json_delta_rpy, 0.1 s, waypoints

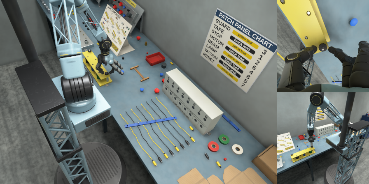R 393 341 113, 0 0 -100, 88 -48 0, 36, tips 0 -31 175, 30 115 165, 0 28 178, -30 116 165. Base. Camera -128 -698 1228, 41 51 -76, 82 -57 6

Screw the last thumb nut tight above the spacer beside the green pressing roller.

{"arm": {"position": {"x": -0.5, "y": -0.4, "z": 0.1}, "rotation": {"roll": 0.1, "pitch": 0.5, "yaw": 48.9}, "grip": 0.25, "thumb": {"thumb_x": 0.0, "thumb_y": -0.4, "thumb_z": -0.1}, "index": {"index_x": 0.0, "index_y": 9.7, "index_z": -8.1}, "middle": {"middle_x": 0.0, "middle_y": -0.2, "middle_z": -0.1}, "ring": {"ring_x": 0.0, "ring_y": 8.7, "ring_z": -7.0}}, "base": {"forward": 0.1, "left": 0.0, "turn_left": 0.0}}
